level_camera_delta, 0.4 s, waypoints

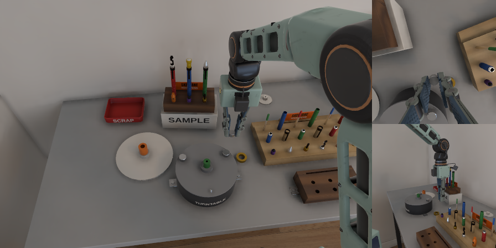R 125 609 504, 0 100 0, 100 0 0, 19. Base. Camera 695, -1 76 65, 100 2 0

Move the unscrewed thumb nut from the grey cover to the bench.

R506551513500582500492
